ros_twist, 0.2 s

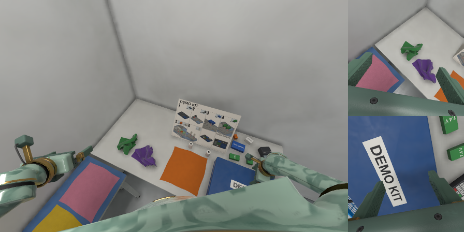R 197 -466 181, 4 -3 -100, 78 -63 5, 75. L 350 298 483, 70 0 -71, 0 -100 -1, 110. Base. Head -12 52. Camera 84 -15 937, 61 -12 -78, -20 -98 0

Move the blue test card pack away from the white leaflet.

right_twist: {linear: {x: 0.161, y: -0.083, z: 0.010}, angular: {x: 0.00, y: 0.04, z: 0.01}}
right_gripper: {position: 0.075}
left_twist: {linear: {x: 0.000, y: 0.000, z: 0.000}, angular: {x: 0.00, y: 0.00, z: 0.00}}
left_gripper: {position: 0.110}
cmd_vel: {linear: {x: 0.000, y: 0.000}, angular: {z: 0.00}}
head: {pan: 0.00, tilt: 0.00}
